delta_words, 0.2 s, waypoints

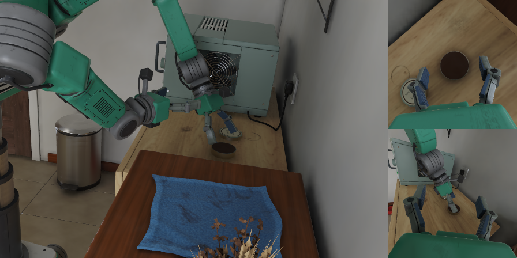R 8 393 1053, 62 0 78, 78 -1 -62, 98. L 144 539 1154, 49 80 -35, -58 0 -81, 98. Camera 592, 4 41 91, 99 -10 0

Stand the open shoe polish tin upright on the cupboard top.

R right 0 tipaway 0 L left 17 up 37 away 12 tipaway 0
